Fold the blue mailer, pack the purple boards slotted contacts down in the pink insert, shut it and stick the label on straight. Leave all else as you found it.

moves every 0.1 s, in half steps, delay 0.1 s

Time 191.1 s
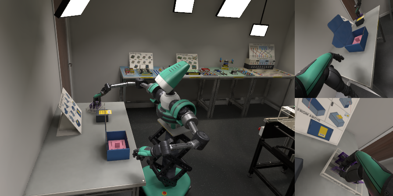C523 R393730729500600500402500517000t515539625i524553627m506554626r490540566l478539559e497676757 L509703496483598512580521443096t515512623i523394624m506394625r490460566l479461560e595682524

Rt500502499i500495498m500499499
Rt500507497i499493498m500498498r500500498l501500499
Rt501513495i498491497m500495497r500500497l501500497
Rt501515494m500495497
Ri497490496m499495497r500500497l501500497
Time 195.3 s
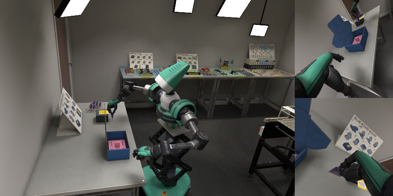C523 R444705637496600500400496492000t515540624i525551626m506553625r490543556l478542551e470674724 L509703496483598512580521443096t515512623i523394624m506394625r490460566l479461560e595682524

R552500383501488502500e476494384
R547500380499490502500e485494382
R545500381498494501500e495496379
R545500381e505490379
R544500379e517470378
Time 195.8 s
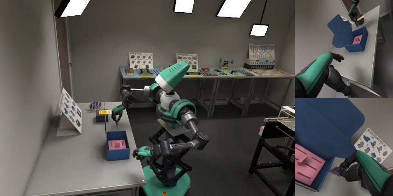C523 R458705605495600500402495483000t515540624i525551626m506553625r490543556l478542551e465673688 L509703496483598512580521443096t515512623i523394624m506394625r490460566l479461560e595682524

R544498379e529454383
R545498381e540454386
R544502383e547474390
R540524400t504515494m499494497e547494405
R536548424e539508430
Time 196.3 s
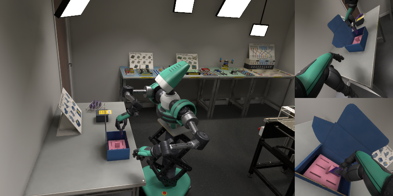C523 R468705577495600500402495483000t515540624i525551626m506553625r490543556l478542551e472665664 L509703496483598512580521443096t515512623i523394624m506394625r490460566l479461560e595682524

R524558458e523516461
R513552486
R502532501
hold
hold
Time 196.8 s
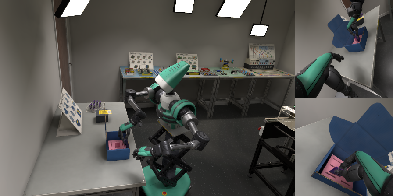C523 R474717567495600499402495483000t516540624i525551626m506553625r490543556l478542551e478668654 L508703496483598512580521443096t515512623i523394624m506394625r490460566l479461560e595682524

hold
hold
hold
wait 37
R502514499501508504500
R503528497502514506500
